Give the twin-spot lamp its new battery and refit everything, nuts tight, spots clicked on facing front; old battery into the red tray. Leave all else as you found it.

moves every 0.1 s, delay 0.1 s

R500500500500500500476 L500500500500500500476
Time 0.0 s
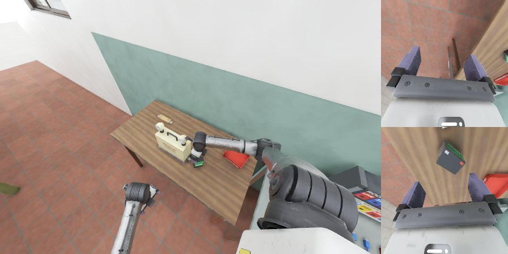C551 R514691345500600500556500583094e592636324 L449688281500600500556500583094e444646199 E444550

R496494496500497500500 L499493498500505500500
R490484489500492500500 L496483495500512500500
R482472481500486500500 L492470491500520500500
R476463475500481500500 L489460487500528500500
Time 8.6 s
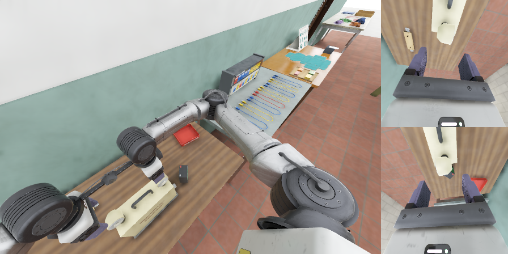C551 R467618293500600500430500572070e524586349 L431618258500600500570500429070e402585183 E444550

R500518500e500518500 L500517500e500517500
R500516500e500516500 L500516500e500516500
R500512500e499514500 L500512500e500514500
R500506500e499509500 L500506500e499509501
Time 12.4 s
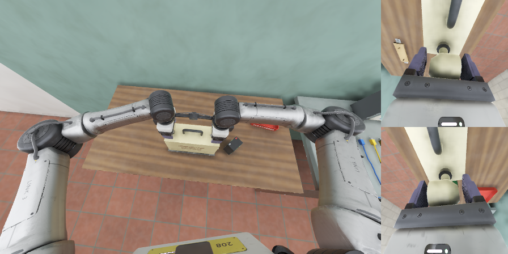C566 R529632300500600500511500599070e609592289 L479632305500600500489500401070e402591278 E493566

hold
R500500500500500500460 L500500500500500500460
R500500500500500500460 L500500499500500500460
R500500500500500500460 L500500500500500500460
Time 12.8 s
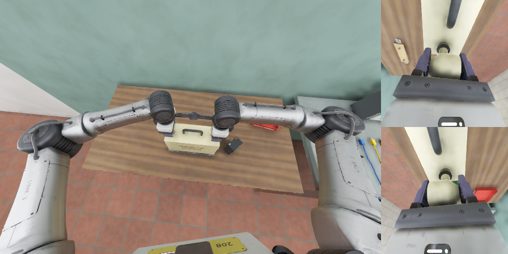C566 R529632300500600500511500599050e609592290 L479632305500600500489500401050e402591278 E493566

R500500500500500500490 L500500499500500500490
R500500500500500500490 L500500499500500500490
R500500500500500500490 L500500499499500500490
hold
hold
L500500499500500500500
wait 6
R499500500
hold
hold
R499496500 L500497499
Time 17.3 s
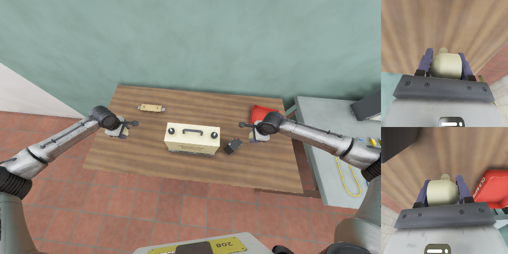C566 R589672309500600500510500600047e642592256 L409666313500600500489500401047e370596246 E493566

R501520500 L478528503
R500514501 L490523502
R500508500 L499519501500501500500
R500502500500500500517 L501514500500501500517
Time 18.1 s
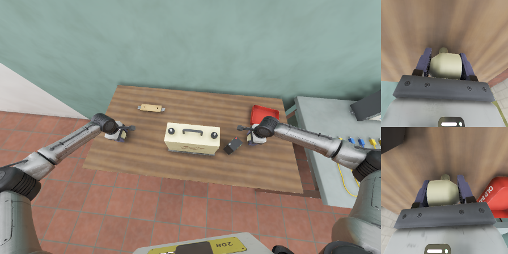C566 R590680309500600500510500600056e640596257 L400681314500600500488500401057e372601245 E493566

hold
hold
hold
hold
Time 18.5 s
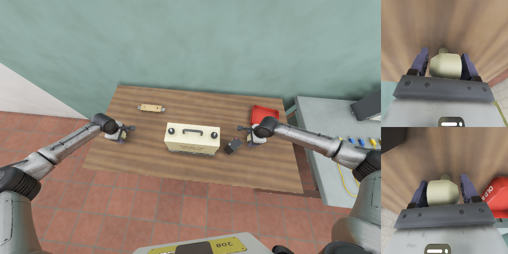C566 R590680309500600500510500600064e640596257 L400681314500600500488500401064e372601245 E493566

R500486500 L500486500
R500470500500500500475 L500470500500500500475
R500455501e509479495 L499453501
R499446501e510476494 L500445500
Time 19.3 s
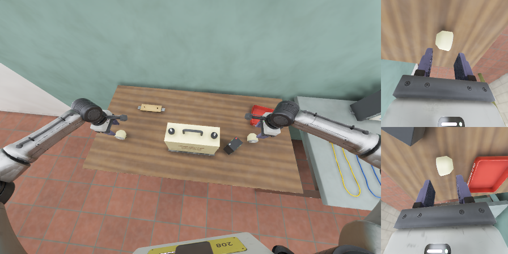C566 R587647309500600501516499599044e645584253 L403651314500600500492500400044e366590243 E493566

R453462494500529500500 L551469495500472500500
R448468493500532500500 L555472494500465500500e513497522
R445471492499534500500e473503538 L557472494500462500500e517496527
R445471493500534500500e469501540 L556472494499462500500e520496529
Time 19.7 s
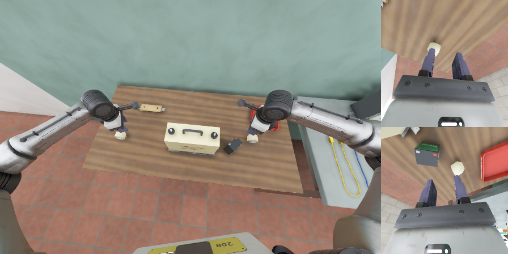C566 R567631306500600500556500583039e639584263 L425637311500600501535501406039e370588249 E493566

R445471493500534500500e466500540 L556472495499461499500
R446472492500534501500 L557473494500461499500
R447476492500531501500 L557473493500461500500
R451482493500526500500 L556473494500462500500
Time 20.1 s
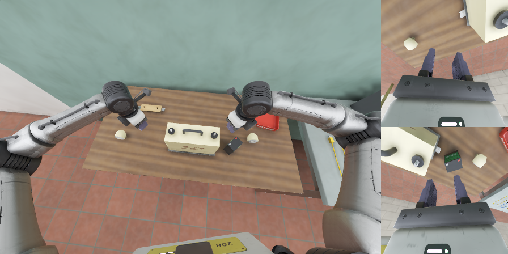C566 R544619302500600500589500546039e624584280 L450625309500600500580500440039e380586262 E493566

R461499494500518500500 L555475495500465499500
R473517496500510501500 L553481494500470499500e537488529
R486536497499504501500 L543497494500480500500e529486522
R495547499 L531515496499489500500e523499514
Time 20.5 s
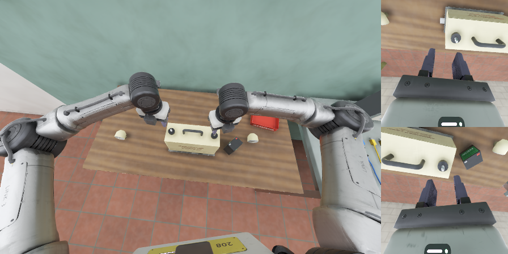C566 R529621300500600500597500525039e609587291 L473616306500600500598500482039e396584276 E493566

R500545499 L516535498499495499500e513517504
R501534499 L506547499500498499500e504524497
R500524500 L500545500e500524494
R500517500 L499536500e500518495
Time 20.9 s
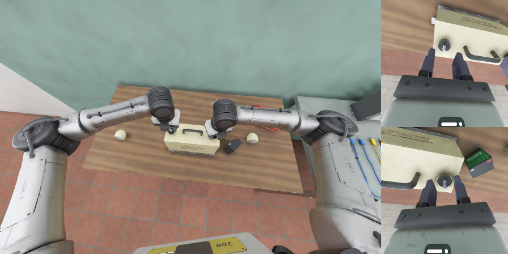C566 R528638300500600500597500524039e609596289 L479631305500600500599500490039e402588279 E493566

R500508501 L499525500e500513496
L500517500
L500509501
L500503500
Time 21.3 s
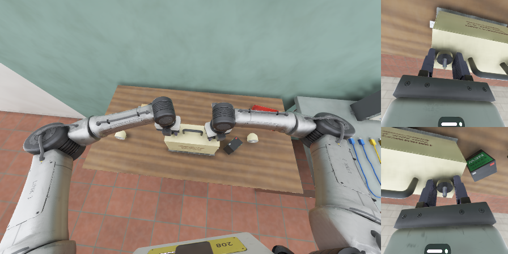C566 R528641300500600500597500525039e609598288 L479641306500600500599500490039e402594277 E493566

hold
hold
R499500508 L501500508
R498500515 L503500515
R502500513 L507500512
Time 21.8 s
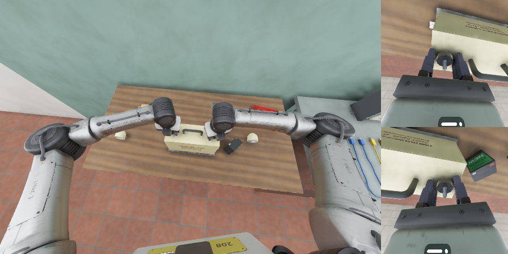C566 R528641301500600500597500525039e609598288 L479642307500600500599500489039e402595277 E493566

R508500503 L509500501
R512500482 L505500480
R512500466500501499500 L501500464
R504501468 L493501470
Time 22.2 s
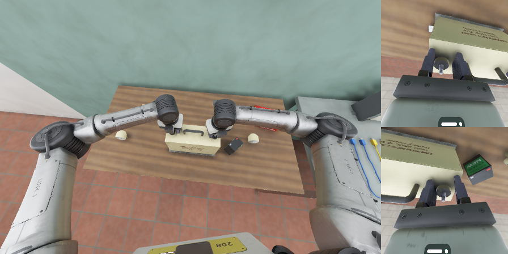C566 R530641302499600500597501524040e611598286 L481641307500600500599500489039e405595278 E493566

R491501487 L487502491
R483500518e482498512 L489500523
R484499539 L498499542
R497498534 L509498534
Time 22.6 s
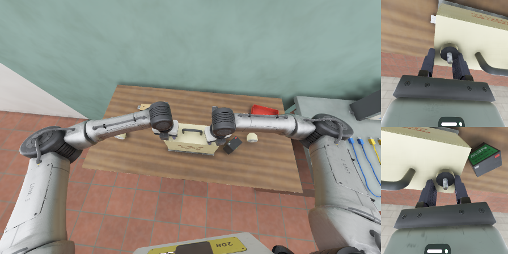C566 R528642298501600500597499523041e608598288 L477642303501600500599499489040e400595276 E493566

R511499513 L514499508
R518501481 L511501476e502500501
R515501461 L502502458
R504501466 L493501467
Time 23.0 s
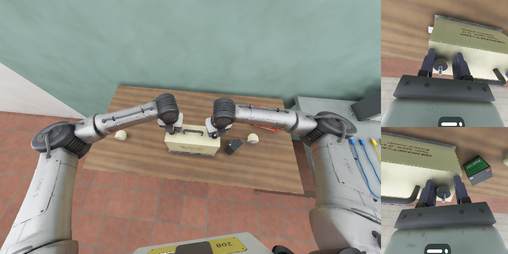C566 R529641303499600500597501524040e610597287 L480641308500600500599500490040e405595278 E493566

R490501486 L486501491
R483500517 L490500522
R485499539 L498499541
R497499534 L509499533
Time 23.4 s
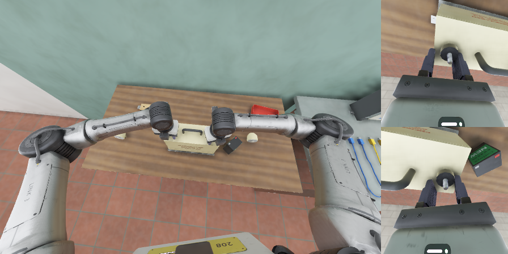C566 R528641298501600500597499523041e608598288 L477642303501600500599499489040e400595276 E493566

R511499513 L514499509
R518500481 L511500476
R515501461e518499489 L502501458
R504501466 L493501466
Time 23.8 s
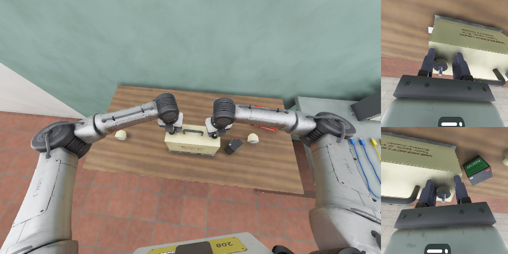C566 R529641303499600500597501524040e610598287 L480641308500600500599500490040e405595278 E493566

R490500486 L486501491
R483500517 L490500523e497492501
R485499539 L498499542e512491510
R497499534 L509499533
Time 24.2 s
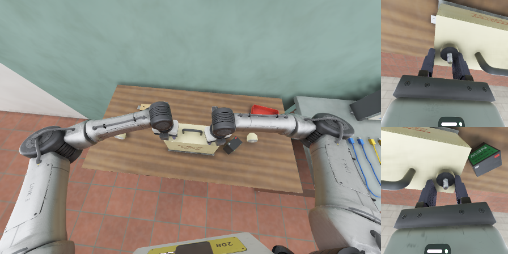C566 R528641297501600500597499523040e608598288 L477642303501600500599499489040e399595276 E493566

R510499514 L514499508
R519501481 L512500476
R516501461 L502501458
R504502466 L493501466
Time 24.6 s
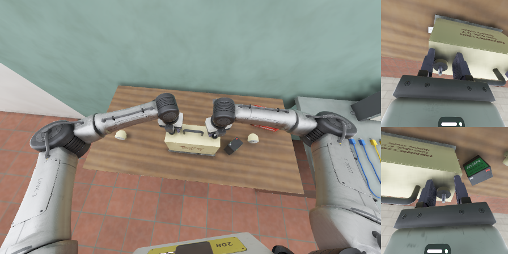C566 R529641303499600500597501524040e610597287 L480641308500600500599500490040e405594278 E493566

R491501486 L487502490
R483500517 L489500523
R485499539 L497499542
R497499534 L509499533
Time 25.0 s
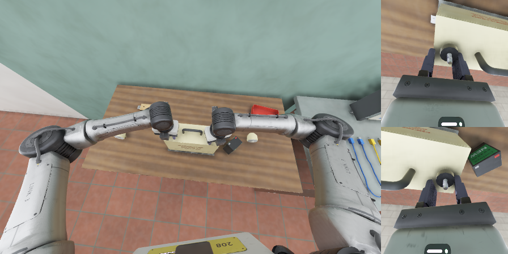C566 R528641297501600500597499523041e608599288 L477642303501600500599499489040e400595276 E493566

R511499513 L515499508
R518500482e520496490 L511500477
R515501461e518499489 L501501458e488502493
R504501465 L492501467
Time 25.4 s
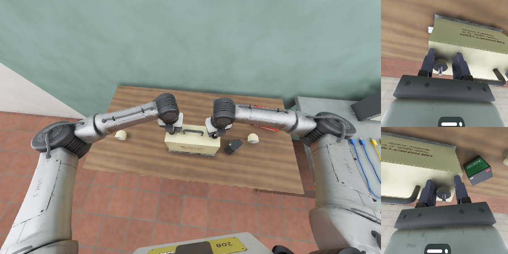C566 R529641303499600500597501523040e610597287 L481641308500600500599500489040e405595278 E493566

R491501485 L486501491
R483500518 L489500523
R485499539 L498499542
R497499534 L509499533
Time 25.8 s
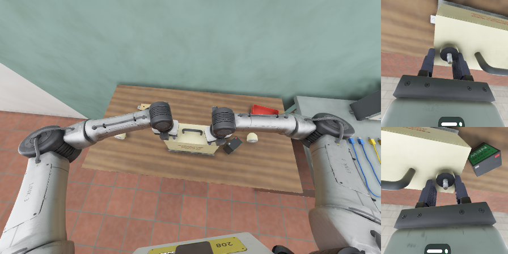C566 R528641297501600500597499523040e608598288 L477642303501600500599499489040e399594276 E493566

R511500514 L515499508
R517501482 L511500476
R514501461 L501501458
R504501465 L492501467e482500490
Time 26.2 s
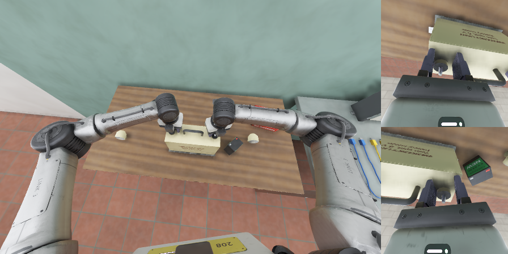C566 R529641303499600500597501524040e610597287 L481641308500600500599500489040e405595278 E493566

R490500486 L487501491
R483499518 L489500524
R485499539 L498499542
R497499533e496492505 L509499532
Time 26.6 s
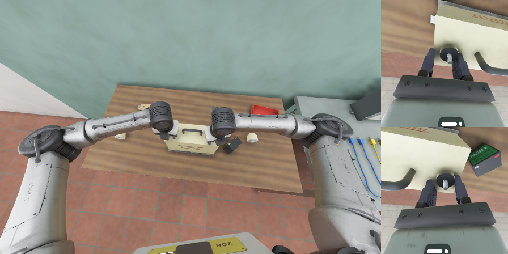C566 R528641298501600500597499523040e608599288 L477641303501600500599499489040e399594276 E493566

R510499513 L514499508
R518501482 L512501476
R516501461 L502502458
R504501465 L492501466
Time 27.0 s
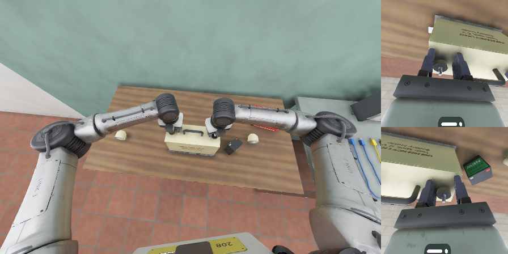C566 R529641303499600500597500524040e610597287 L481641308500600500599500490040e405595278 E493566

R491501485 L487501491
R482500518 L489499523
R484499540 L497499542
R498499534 L509499533e518495512
